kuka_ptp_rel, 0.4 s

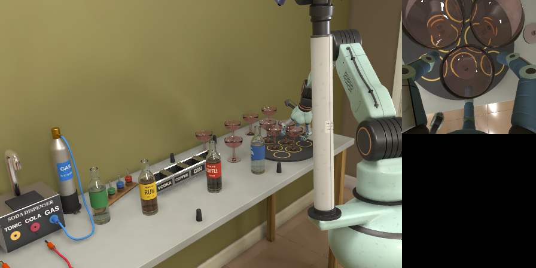R joints 5 40 87 20 21 68, 651 -32 94, 42 8 -91, 2 -100 -8, 93, tips 0 -63 146, 51 30 147, -36 21 147. Torso joints 276. Base. Camera -996 697 776, 92 -16 -35, -19 -98 -6

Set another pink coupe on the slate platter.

PTP_REL {A1 -0.19, A2 -7.91, A3 4.62, A4 -3.86, A5 3.29, A6 7.33}
